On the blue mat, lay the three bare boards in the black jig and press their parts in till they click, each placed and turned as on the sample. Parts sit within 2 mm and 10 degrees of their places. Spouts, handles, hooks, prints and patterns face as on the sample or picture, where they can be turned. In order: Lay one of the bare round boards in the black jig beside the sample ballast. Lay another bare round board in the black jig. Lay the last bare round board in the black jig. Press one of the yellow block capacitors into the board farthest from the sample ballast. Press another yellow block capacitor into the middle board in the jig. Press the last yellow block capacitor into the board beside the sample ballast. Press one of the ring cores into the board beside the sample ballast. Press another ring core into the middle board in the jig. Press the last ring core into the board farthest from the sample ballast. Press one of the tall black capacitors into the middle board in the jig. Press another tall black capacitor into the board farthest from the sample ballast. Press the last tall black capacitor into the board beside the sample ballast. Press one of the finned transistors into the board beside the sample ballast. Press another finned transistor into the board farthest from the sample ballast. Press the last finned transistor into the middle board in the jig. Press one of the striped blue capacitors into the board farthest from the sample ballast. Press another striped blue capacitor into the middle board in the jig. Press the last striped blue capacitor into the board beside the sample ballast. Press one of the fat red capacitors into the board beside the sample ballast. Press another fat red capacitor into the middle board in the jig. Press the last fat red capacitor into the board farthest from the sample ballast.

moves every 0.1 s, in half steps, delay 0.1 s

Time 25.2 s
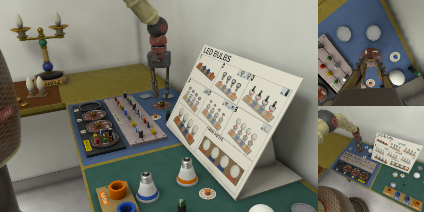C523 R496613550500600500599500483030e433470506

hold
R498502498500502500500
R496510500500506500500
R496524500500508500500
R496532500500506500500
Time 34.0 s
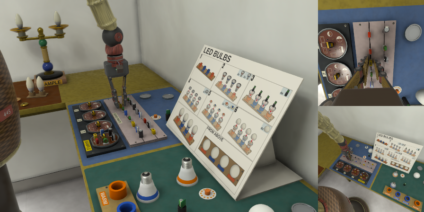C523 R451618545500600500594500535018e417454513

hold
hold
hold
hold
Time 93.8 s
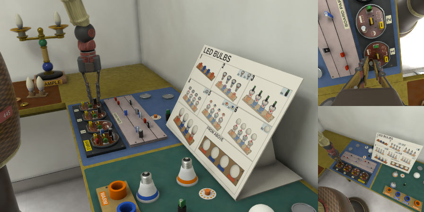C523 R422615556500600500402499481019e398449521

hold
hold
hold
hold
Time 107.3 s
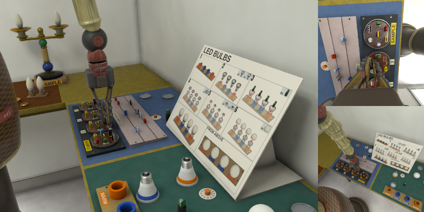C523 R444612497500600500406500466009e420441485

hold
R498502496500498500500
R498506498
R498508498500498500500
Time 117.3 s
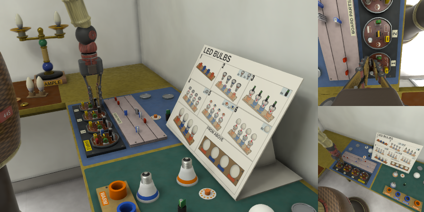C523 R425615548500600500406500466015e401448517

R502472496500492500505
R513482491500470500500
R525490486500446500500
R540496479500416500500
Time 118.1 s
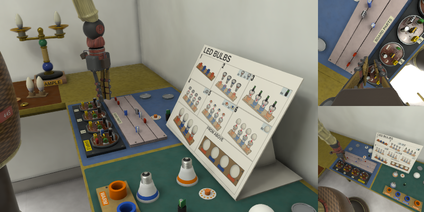C523 R436610542500600500455500411020e407444511

R556498470498380500500
R558496469498380498500
R556496470500382498500
R554496470500382498500
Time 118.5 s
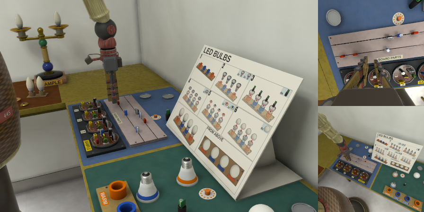C523 R448610537500600500535500406020e413446506

R556496470500382498500
R558496469500380498500
R558496469500378498500
R552496472500388498500
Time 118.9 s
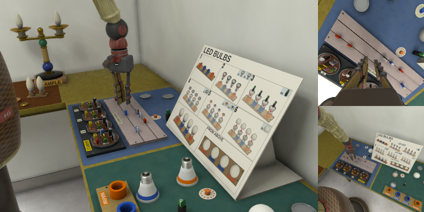C523 R460610531500600500592500462020e420448501

R546494476500402498500
R531498482498430498500
R515500489498462498500
R504506498500486498500
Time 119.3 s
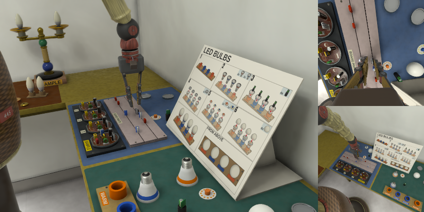C523 R469610526500600500596500528020e424450497

R498512500500496500500
R498514498
hold
hold
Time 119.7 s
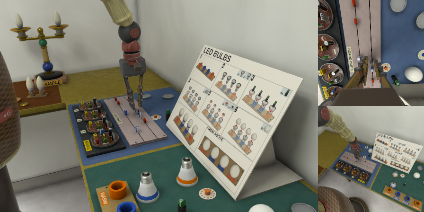C523 R470613526499600500594501535020e425452497

hold
hold
hold
hold
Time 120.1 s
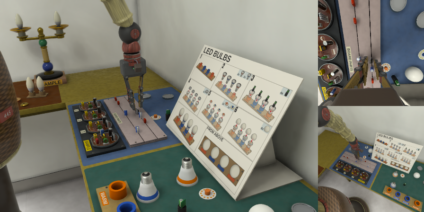C523 R470613526500600500594500534020e425452497

R498494498
hold
hold
hold
R498504500
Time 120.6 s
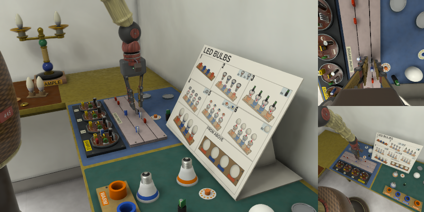C523 R470613526500600500594500534020e425452497

R498512500500502500500
R498518498
R498516498502502498480
R498510498
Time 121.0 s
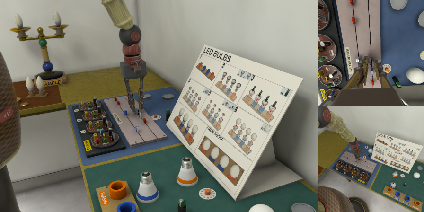C523 R470616526500600500594500533020e426454498

R496504498500500500500
hold
hold
hold
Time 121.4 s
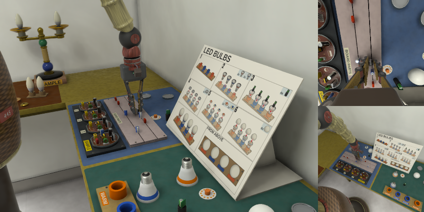C523 R470617526500600500594500533013e426456498

hold
hold
hold
R498484498
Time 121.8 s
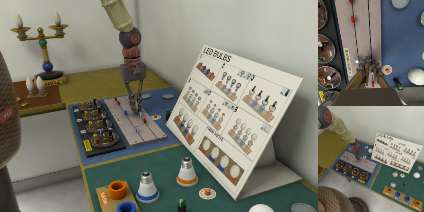C523 R470617526500600500594500533010e426456498

R498470498
R496456498500506500500
R490452497500516500500
R482464497500544500500
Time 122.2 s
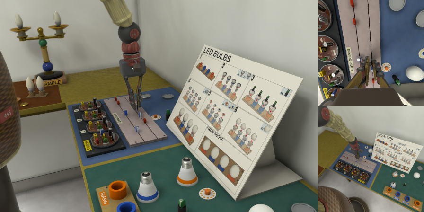C523 R470612526500600500595500531009e425452497

R470482496500572500500
R458496495500598500500
R453498494500612500500
R451496492500620502500
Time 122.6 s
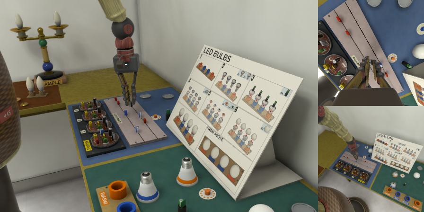C523 R464609525500600500598499478009e422447497

R449496492502622502500
R449496494502622500500
R449498494500622500500
R452496496500622502500
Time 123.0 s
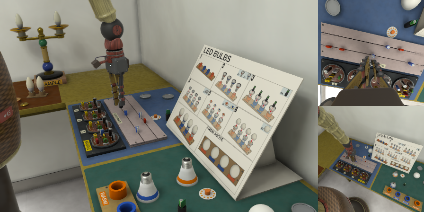C523 R454609524500600500548500412009e418444498

R447498494500622502500
R449496494500622500500
R449496492500622500500
R451496494502622500500
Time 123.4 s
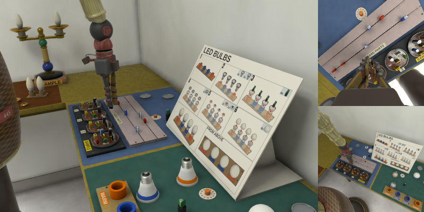C523 R444608523500600500466500406009e414441500

R453498494502616502500
R461496495500594502500
R471498494500570502500
R482502497500540500500
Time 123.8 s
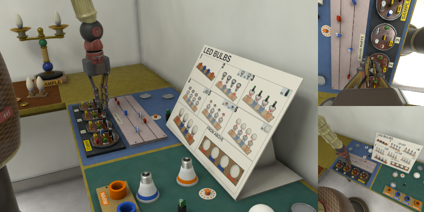C523 R436608523500600500412500452009e411440501

R490508497500518500500
R496514498
R500516498
R500510498
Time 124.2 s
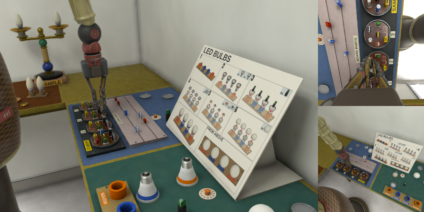C523 R434611522499600500407499464009e411441502

hold
R498498498500500498500
hold
hold
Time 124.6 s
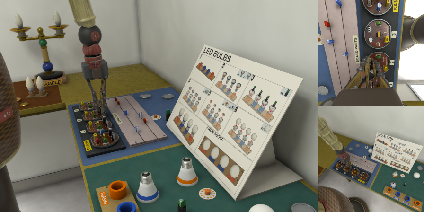C523 R435612522500600500407500464009e411442502

hold
R498500500
R498506500
R498508498
R500508498
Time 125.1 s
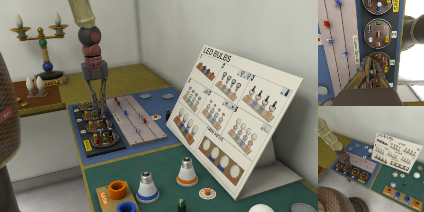C523 R435613522500600500407500464009e411443503

R500506498
R498508498
R496506498
R496508498
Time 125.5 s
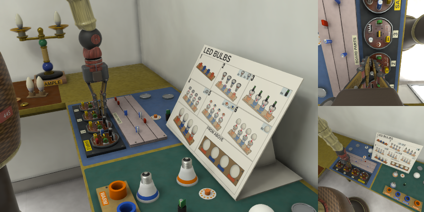C523 R435615522500600500407500464009e412445503

hold
hold
hold
R498502498500498500510
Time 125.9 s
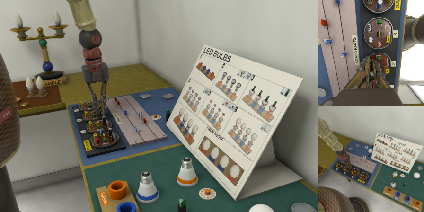C523 R435615522500600500407500464009e412446503

R498496498500498500505
hold
hold
hold
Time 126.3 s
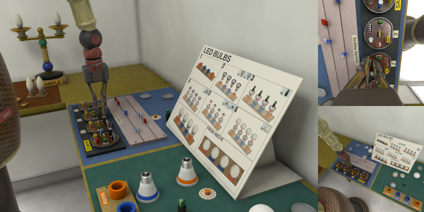C523 R435615523500600500407500463014e412445503

hold
hold
hold
hold
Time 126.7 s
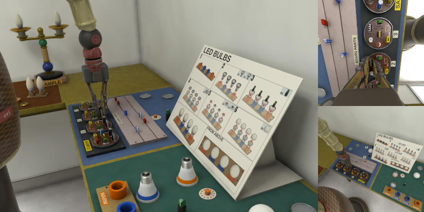C523 R435615522500600500407500463015e412445503

R498484498
R498474498
R498466500
R500468500500502500505
R514476499
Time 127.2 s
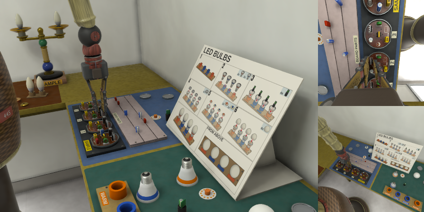C523 R435612522500600500407500463015e411442502

R532488499500504500500
R564496503500506500500
R589498505500510500500
R597496506500510500500
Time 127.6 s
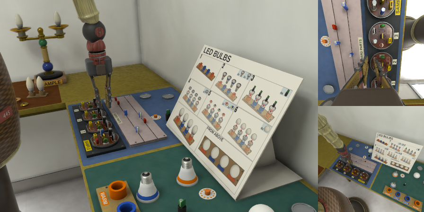C523 R441609523500600500406500466020e413441500

R583498504500510500500
R552502502
R524508500
R502514500
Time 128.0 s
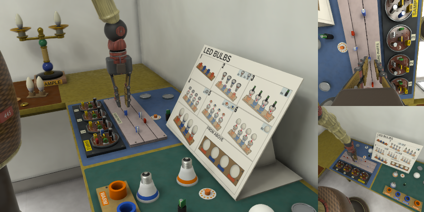C523 R458610524499600500404499472020e420446498

R498514500
R496510498
hold
hold
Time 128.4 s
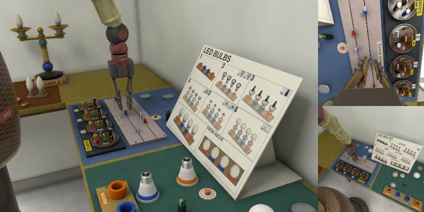C523 R459613524499600500404499472020e421449498

hold
R498502498500496498500
R496510498500494500500
R496516498500494500500
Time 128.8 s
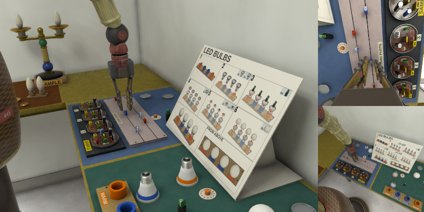C523 R459614524500600500405500470020e421449499

R498514498502498500480
R500510498
R498504498
hold
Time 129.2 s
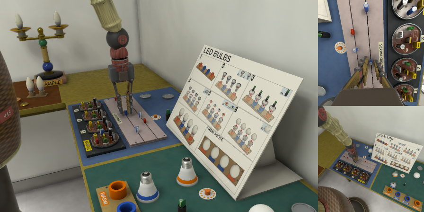C523 R459617524500600500405500469020e422452499

hold
R498496498
hold
hold
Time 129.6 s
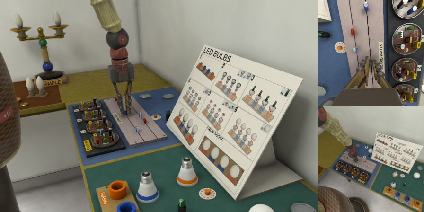C523 R459617524500600500405500469011e422452499

hold
hold
R498488498
R498474498
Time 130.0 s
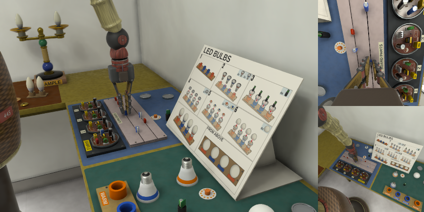C523 R459617524500600500405500469010e422452499

R494452502500496500500
R487440507500486500500
R464450525500464500500
R439472541498438500500
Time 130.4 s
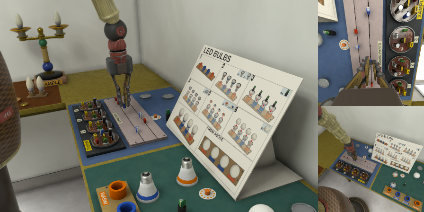C523 R457608525500600501407500463009e420445498

R412490559498412500500
R399494572500396500500
R390496577500388500500
R390496579500386500500
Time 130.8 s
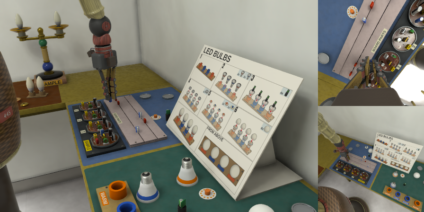C523 R440606538501600499447500415009e410441506

R391498575500388502500
R399498568500394502500
R422498554502416502500
R445500538502442502500
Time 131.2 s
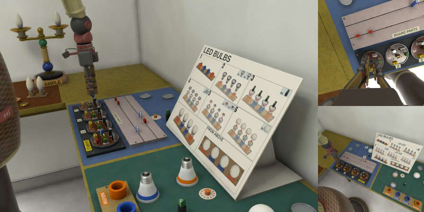C523 R419606553501600499519499402009e396441518

R471512518502470502500
R489524507
R496528498500498502500
R498520498
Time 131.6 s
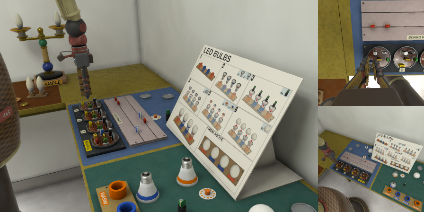C523 R414610557500600500538500407009e392443522

R498508498
R498500498
hold
hold
